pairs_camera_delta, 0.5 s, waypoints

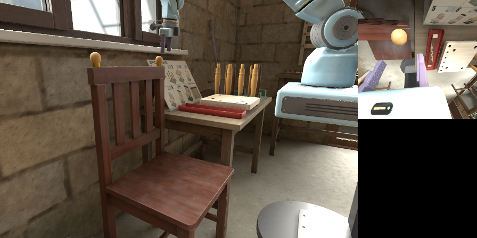R -47 -324 986, -9 91 41, 29 -37 88, 72. Camera 892, 1 -97 -25

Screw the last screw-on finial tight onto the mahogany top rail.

position x=+77 y=-21 z=-16 rotation rx=+11.4 ry=-24.8 rz=+4.9
